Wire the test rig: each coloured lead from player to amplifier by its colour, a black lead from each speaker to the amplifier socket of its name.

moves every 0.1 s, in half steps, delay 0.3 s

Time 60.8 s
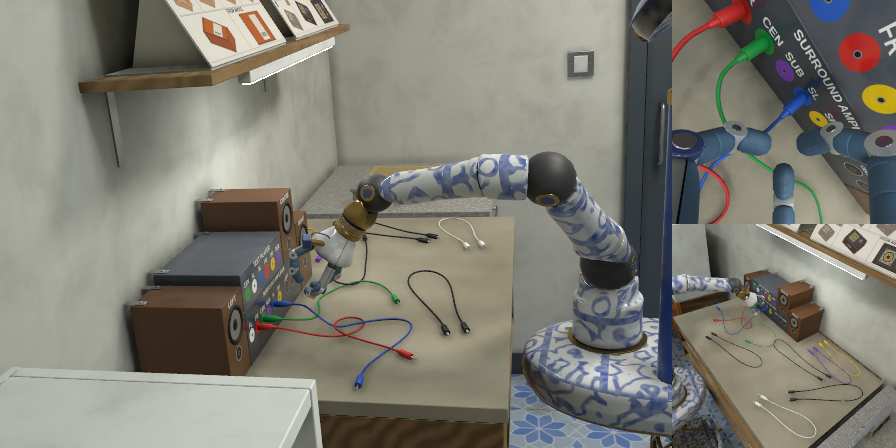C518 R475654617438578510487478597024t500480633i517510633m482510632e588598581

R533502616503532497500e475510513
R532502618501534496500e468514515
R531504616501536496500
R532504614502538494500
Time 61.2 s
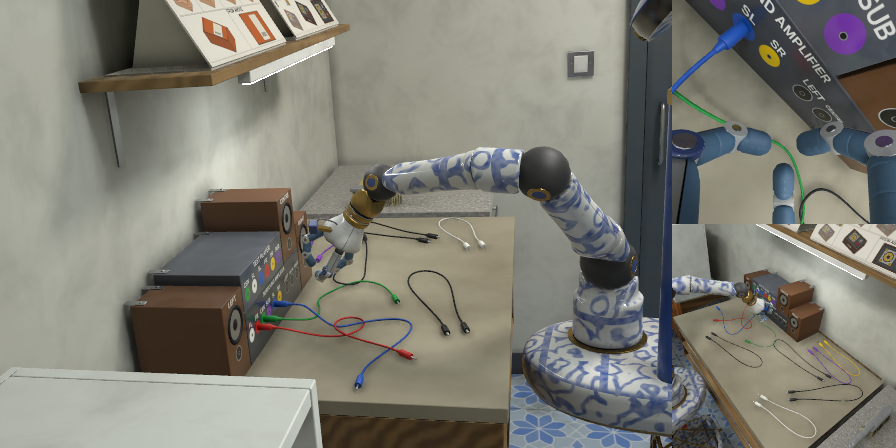C518 R481654639442579520502477597024t500480633i517510633m482510632e586596584

R531504616502540494500
R531504616501540496500
R530504613501538496500e447534539
R531504616499538496500e446538549
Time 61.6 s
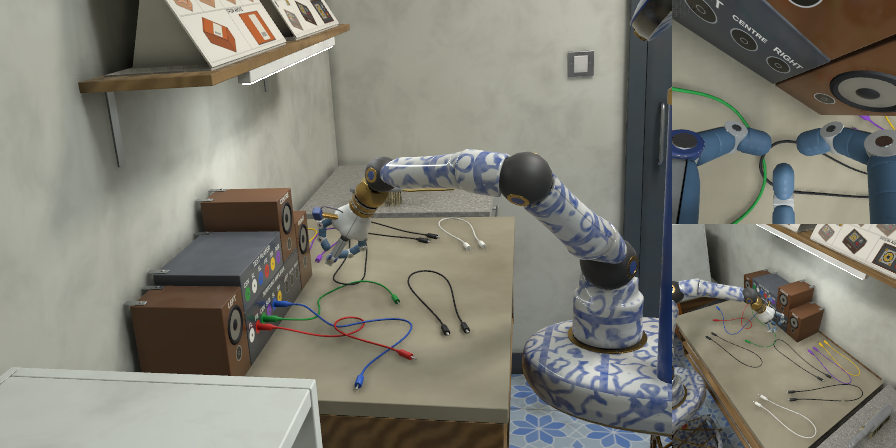C518 R488655664452581534527476593024t500480633i517510633m482510632e579600589

R529504615499538496500e448538561
R531504616499536496500e452536568
R531504616501534498500
R530504618501534498500
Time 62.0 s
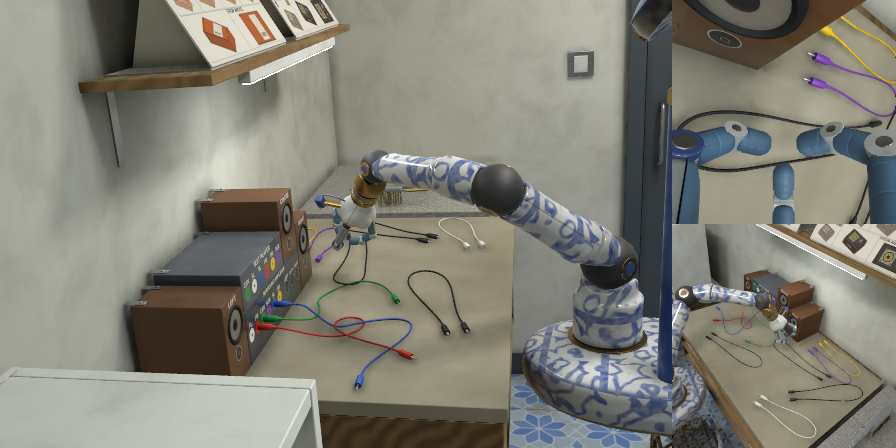C518 R495656690467582546551475582024t500480633i517510633m482510632e567607598

R529506615499530497500
R528512611499526497500
R526524593501520498500
R519534570500514500500e487534557
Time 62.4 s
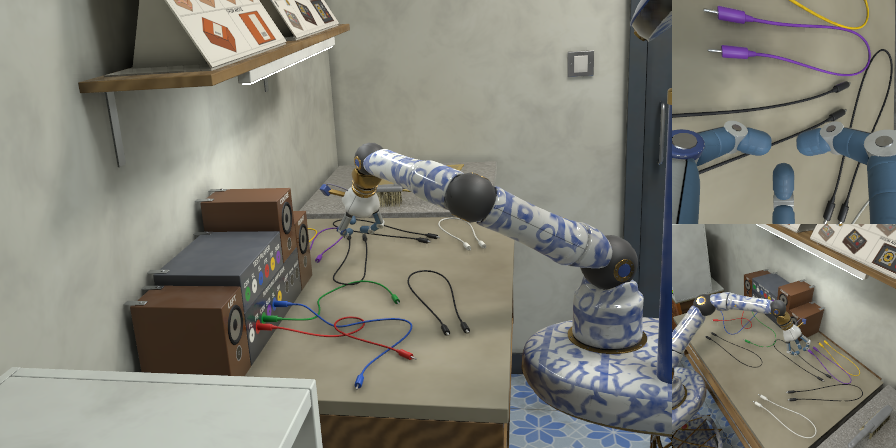C518 R502657715483583553571473566024t500480633i517510633m482510632e558614615

R513530544
R508520528
R504508512502500501500
hold
